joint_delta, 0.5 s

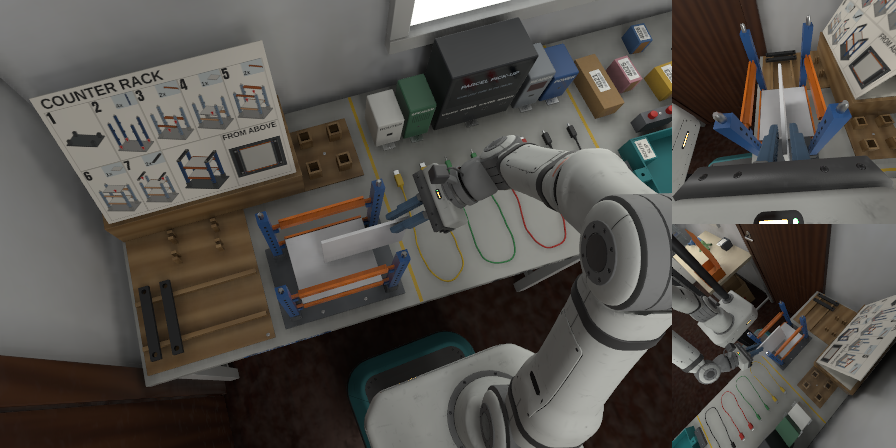R joints 19 19 130 55 64 35, 439 41 1050, 5 76 -64, 100 -7 -1, 15. Torso joints 553. Camera 206 235 1894, 30 -10 -95, -35 -94 -1

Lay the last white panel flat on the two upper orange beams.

R520543501535536435500
